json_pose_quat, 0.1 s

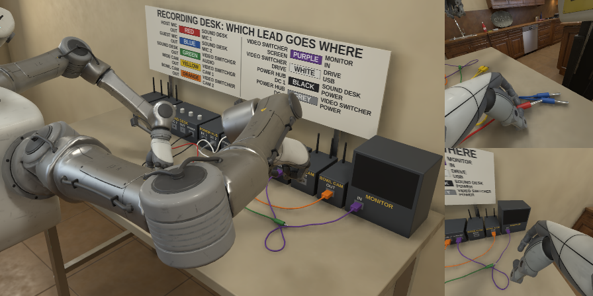R 501 -444 1092, 27 33 -91, 77 -64 0, 10, tips 17 32 122, 18 69 124, 7 47 80, -11 43 71. L 476 34 873, -41 13 -90, 31 95 0, 0, tips 18 -39 121, 19 -61 123, 7 -47 69, -11 -45 61. Base. Camera -240 -939 1609, 65 60 -45, 68 -73 0
{"right": {"position": [0.501, -0.444, 1.092], "rotation": [0.093, -0.885, -0.412, -0.196], "gripper": 0.010, "thumb": [0.017, 0.032, 0.122], "index": [0.018, 0.069, 0.124], "middle": [0.007, 0.047, 0.080], "ring": [-0.011, 0.043, 0.071]}, "left": {"position": [0.476, 0.034, 0.873], "rotation": [0.216, -0.152, -0.964, -0.032], "gripper": 0.000, "thumb": [0.018, -0.039, 0.121], "index": [0.019, -0.061, 0.123], "middle": [0.007, -0.047, 0.069], "ring": [-0.011, -0.045, 0.061]}, "base": [0.000, 0.000, 0.000]}

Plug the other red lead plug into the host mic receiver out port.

{"right": {"position": [0.500, -0.444, 1.092], "ring": [-0.011, 0.043, 0.072]}, "left": {"position": [0.477, 0.037, 0.908], "rotation": [0.217, -0.161, -0.962, -0.034], "thumb": [0.018, -0.047, 0.118], "index": [0.020, -0.052, 0.119], "middle": [0.007, -0.048, 0.067], "ring": [-0.011, -0.046, 0.060]}}
